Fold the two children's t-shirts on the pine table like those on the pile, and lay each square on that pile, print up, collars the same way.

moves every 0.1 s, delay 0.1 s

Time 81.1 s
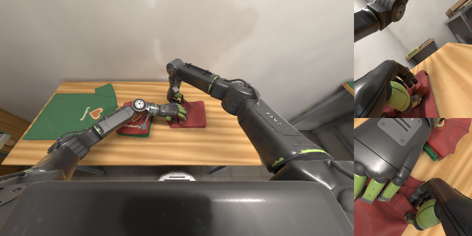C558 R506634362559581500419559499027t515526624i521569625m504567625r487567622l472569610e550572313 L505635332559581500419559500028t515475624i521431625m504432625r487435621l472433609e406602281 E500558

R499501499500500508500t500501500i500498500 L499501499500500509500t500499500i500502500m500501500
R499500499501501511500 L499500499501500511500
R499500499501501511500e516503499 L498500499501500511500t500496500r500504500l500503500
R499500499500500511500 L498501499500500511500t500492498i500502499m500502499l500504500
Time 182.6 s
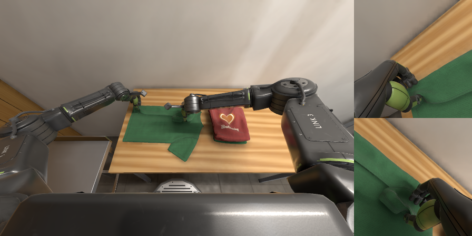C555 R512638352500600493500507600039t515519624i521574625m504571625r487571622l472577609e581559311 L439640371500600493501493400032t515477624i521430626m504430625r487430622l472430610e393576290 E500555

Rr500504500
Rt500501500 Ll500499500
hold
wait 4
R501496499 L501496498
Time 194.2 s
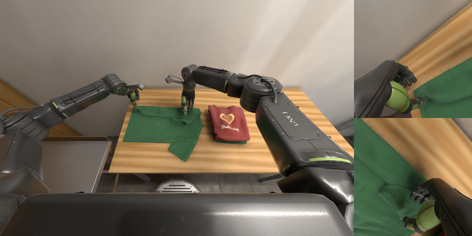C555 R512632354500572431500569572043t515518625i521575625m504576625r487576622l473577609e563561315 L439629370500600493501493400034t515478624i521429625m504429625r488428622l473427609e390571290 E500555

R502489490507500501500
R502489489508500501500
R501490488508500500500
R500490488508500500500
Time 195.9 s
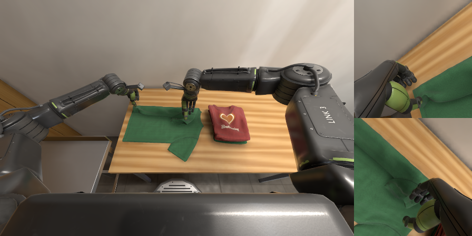C555 R511624343499589454500546589035t515522625i521572626m504572625r487572622l473573609e580550312 L439628369500600493501493400032t515476624i521429625m504429625r488429621l472427609e389571289 E500555

R501499481505500500500t501510498i500495499m500498499 L500499480t500496500i500502500m500501500
R500499476506500500500t500501500i500499500m500498500 L499499476t500501500i500501500e489496488
R500500473506500500500t500499500m500498500 L498499473t500501500i500501500
R500501472507500500500 L499500472
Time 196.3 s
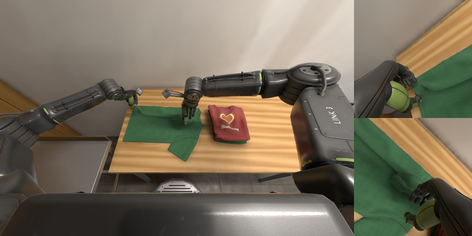C555 R511625334500592462500538592030t515526624i521570625m504570625r487571622l473572609e583549311 L438629359500600493501493400030t515475624i521431625m504430625r488429621l472428609e384570283 E500555

R500502473507500500500 L499501471
R499501473507500500500e500499500 L499500473500501500500
R500502473507500499500e496499502 L498500473
R500502473507500499500 L498500473
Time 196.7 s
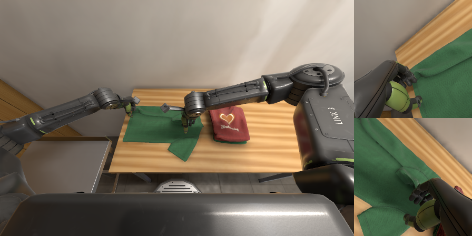C555 R511626323500596472500528596031t515524624i521570625m504570625r487571622l473572609e584549311 L437629348500600493500493400030t515476624i521431625m504430625r488429621l472428609e379570276 E500555

R499503473506500500500 L498500474
R499504473506499500500 L497502474
R500505473507499500500 L497503473501500500500
R500507473507500500500 L497505473
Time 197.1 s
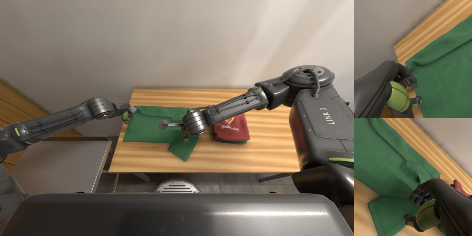C555 R510627314501598481499519598032t515524624i521570625m504570625r487571622l473572609e582551312 L436630338500600493500493400030t515476624i521431625m504430625r488429621l472428609e376569271 E500555

R499508473507500500500e482514504 L497508474
R499511474506500500500e481515504 L497510476
R500513476506500500500e481518503 L497512479501500500500
R501515480505500500500 L498514484
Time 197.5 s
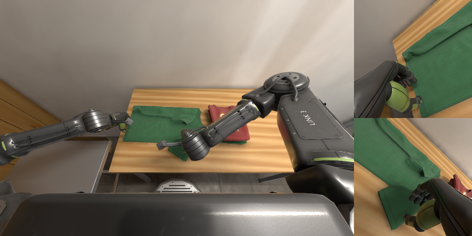C555 R509632303500600491499509600032t515524624i521570625m504570625r487571622l473572609e576557314 L434634328500600494500494400030t515476624i521431625m504430625r488429621l472428609e373568264 E500555

R501516484 L500514488
R501515489 L501511492
R501513493 L501509494
R501507496 L501505497
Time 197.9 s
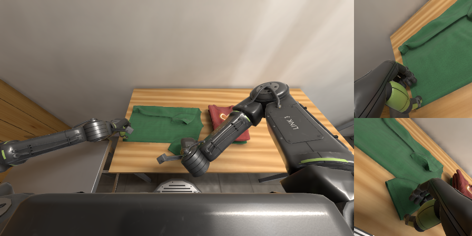C555 R509639298501600494499506600032t515524624i521570625m504570625r487571622l473572609e571565314 L434640323500600495500495400030t515476624i521431625m504430625r488429621l472428609e372568261 E500555

hold
hold
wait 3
R500500500 L500498500
hold
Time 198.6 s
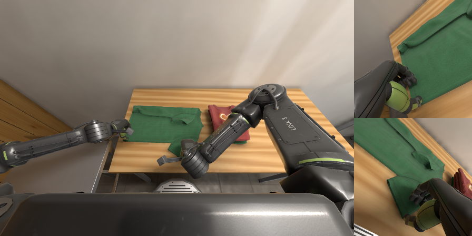C555 R509640297501600494499506600032t515524624i521570625m504570625r487571622l473572609e570567313 L434641323500600495500495400030t515476624i521431625m504430625r488429621l472428609e372569260 E500555

hold
L501499499
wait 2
R501500500502500500500 L501501498
R501502500503500501500 L501502498502500500500
R501503500503500501500 L501503497503500500500
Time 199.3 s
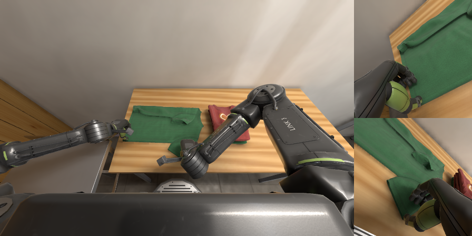C555 R509641298500600496499504600032t515524624i521570625m504570625r487571622l473572609e570567313 L434641323500600496500496400030t515476624i521431625m504430625r488429621l472428609e372569260 E500555

R501504500503500500500 L501504496503500500500
R501505500504500500500 L501505496503500501500
R501505500504500501500e499510497 L501505497504500501500
R500503501503500501500e502512495 L501503497504500500500
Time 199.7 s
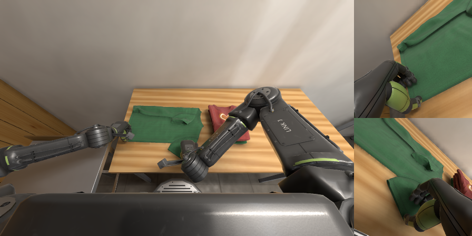C555 R509643298500600501499499600032t515524624i521570625m504570625r487571622l473572609e569570313 L434644322500600501500501400030t515476624i521431625m504430625r488429621l472428609e372570259 E500555

R501502500503501500500e503512496 L501502497
R501501500 L501501498501500500500
hold
hold
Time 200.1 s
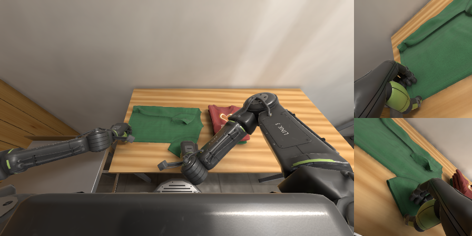C555 R509644299500600504500496600032t515524624i521570625m504570625r487571622l473572609e569574312 L434645322500600503500503400030t515476624i521431625m504430625r488429621l472428609e372571258 E500555

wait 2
R501500499 L501500499
R501501499 L501501499
R501502499 L500502499
R501502499 L500503499
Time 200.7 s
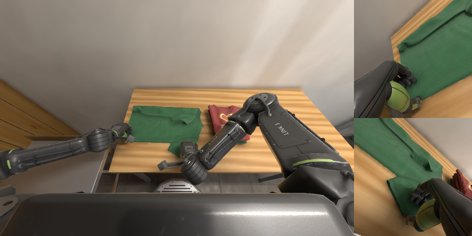C555 R509644299500600504500496600031t515524624i521570625m504570625r487571622l473572609e569574312 L434645322500600503500503400031t515476624i521431625m504430625r488429621l472428609e372571259 E500555

R501502500
R501502500 Lt500501501
L500502500
hold
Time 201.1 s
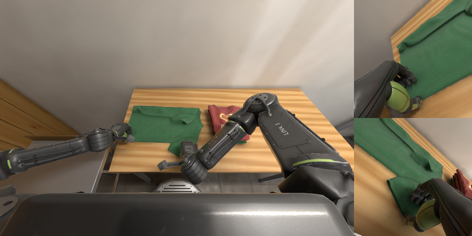C555 R509644299500600504500496600031t515524624i521570625m504570625r487571622l473572609e569574312 L434645322500600503500503400031t515476624i521430625m504430625r488429621l472428609e372571259 E500555

Rt500499501 L500502499
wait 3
Rt500502500i500497500m500498500r500497500l500498500 Lt500498500i500502500m500502500r500502500l500502500
Rt500506500i500495500m500495500r500495500l500495500 L500502500t500495500i500504500m500505500r500505500l500505500
R501502501i500495500r500495500l500495500 L500502501i500504500
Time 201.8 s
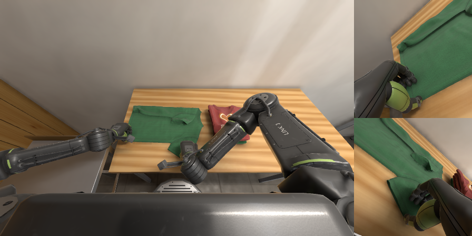C555 R509644299500600504500496600028t515525625i521568626m504568625r487568622l472570609e569574312 L434645322500600503500503400027t515475625i521432625m504432625r488431621l472430609e372571259 E500555

R501502503t500506500i500494500m500495500r500494500l500495500 L501502502t500495500i500505500m500505500r500505500l500505500
R502502504t501506500i500494500m500495500r500494500l500495500 L501502503t500495500i500505500m500505500r500505500l500505500
R502502503t501506500i500494500m500495500r500494500l500495500 L500502503t500495500i500505500m500505500r500505500l500506500
R501502503t501507500i500494500m500495500r500494500l500495500 L500502503t500494500i500505500m500505500r500505500l500506500
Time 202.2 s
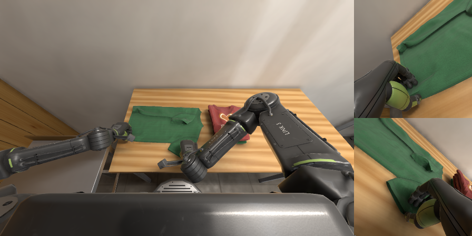C555 R509644300500600504500496600016t515531625i521560626m504562625r487561622l472563609e570573312 L434645323500600503500503400017t515470625i521438625m504438625r488438622l472437609e372571259 E500555

R501502503t500507500i500494500m500495500r500494500l500495500 L500502503t500494500i500505500m500505500r500505500l500506500
R502502503t500507500i500494500m500495500r500494500l500495500 L501502503t500494500i500505500m500505500r500505500l500506500
R502502503t500507499i500493499m500495500r500494500l500495500 L501502503t501493499i500505500m500505500r500505500l500506500
R501502503t500508499i500493499m500495500r500494500l500495500 L500502503t501492499i500506500m500505500r500505500l501506500
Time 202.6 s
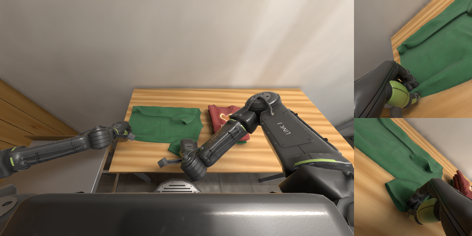C555 R509644302500600504500496600002t515538625i521553626m504555626r487553622l472557609e570573312 L434645325500600503500503400007t514466625i521444626m504444625r488444622l472444610e372572260 E500555

R501502503t500508499i500494499m500494500r500494500l500495500 L500502503t501492499i500506500m500505500r500505500l501506500
R501502503t500503499i500494498m500494499l501494500 L500501502i500506500m500505500r500505500l500505500
Rm500494499l501495500 L500502501t500498499i500506498m500505499r500505500
R502502501t502513496i499493498m500497498 L501502501t500494498i500503499m500502499r500504500
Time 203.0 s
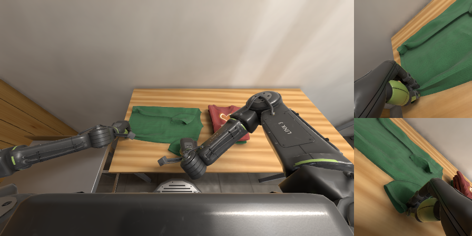C555 R509644303500600504500496600000t514538626i522550625m504551626r487548622l472551610e571572312 L434645326500600503500503400000t515464626i521448626m504448626r488449622l472450610e372572260 E500555

Rt503525491i498489496m500496497 Lt502482494i499509497m500503498
Rt504535484i497484492m501493495 Lt503471489i499514495m501506497
Ri497483492 Lt504466485i498517492m501508496
R501502500m501490495 L500502500
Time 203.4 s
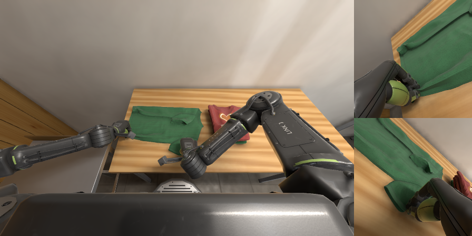C555 R509644303500600504500496600000t514543624i522547624m504553626r487547622l473549609e571572312 L434645326500600503500503400000t516462625i524449626m505450625r488453622l472451610e373572261 E500555

Lt503467484i496518492m500508496
R501502499
Rt505530485
R502502499
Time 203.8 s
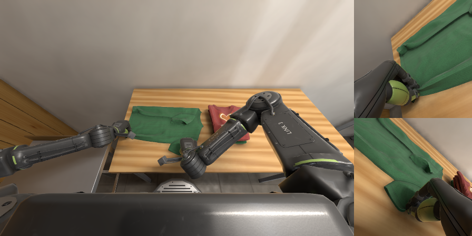C555 R509644303500600504500496600000t514543624i522548625m503553626r487547622l473549609e571572312 L434645326500600503500503400000t514461625i520448626m504451625r488453622l472451610e373572261 E500555

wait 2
R502499500499500500500 L499500500i499520491
R502495501497499500500 L499499500498500501500
R502489503495499500500 L500496501496499501500
R501484504494500500500 L501493502495499500500
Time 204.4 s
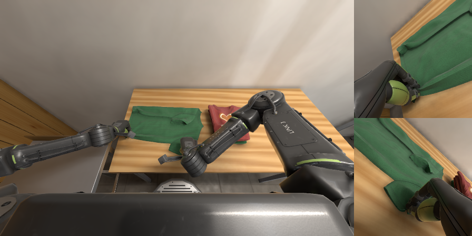C555 R509643303500600501499499600000t514544624i522548625m503553626r487547622l473549609e572571312 L434645326500600501500501400000t515461625i522449626m504451625r488453622l472451610e373572260 E500555

R501483505494500500500 L501492503494500500500
R501483506494500500500 L500492504494500500500t503467485i497519492
R502483508494499500500e508479501 L501492504494500500500
R502484509494499500500 L501492504494500500500
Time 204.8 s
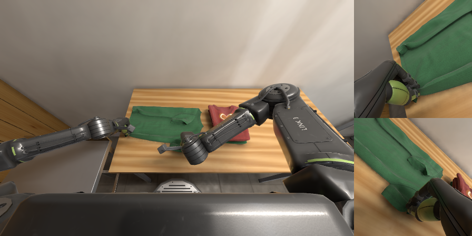C555 R509635306500600491499509600000t514544624i522548625m503553626r487547622l473549609e577562312 L433642327500600491501491400000t515461625i520448626m504451625r488453622l472451610e373570264 E500555

R501485511494500500500 L501492504494500500500i499520491
R501485512494500500500 L501493504494500500500
R501485513495500500500 L501494505495500500500t504467484
R501486514495500500500 L501494506495500500500
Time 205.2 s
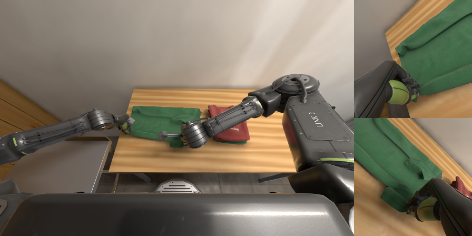C555 R509630310500599483499517599000t514544624i522548625m503553626r487547622l473549609e580557312 L434640329500599483501483401000t515460625i521447626m504451625r488453622l472451610e374570266 E500555

R501489512496500500500 L501495504495500500500
R501493508497500500500 L501496503
R501496503 L501498501499500500500
hold
